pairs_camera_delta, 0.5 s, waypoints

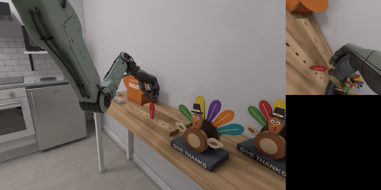R 52 9 908, 31 94 -15, 80 -18 58, 15, tips 20 39 148, 31 73 150, 9 74 150, -13 48 80. Base. Camera 429, 0 -96 -28

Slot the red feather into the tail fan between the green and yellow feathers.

position x=-4 y=+15 z=+9 rotation rx=+0.5 ry=-0.1 rz=+0.5 grip=-1 thumb thumb_x=+0 thumb_y=+0 thumb_z=+0 index index_x=+0 index_y=+0 index_z=+0 middle middle_x=+0 middle_y=+1 middle_z=-1 ring ring_x=+0 ring_y=+0 ring_z=+0 | base forward=+0 left=+0 turn_left=+0.0
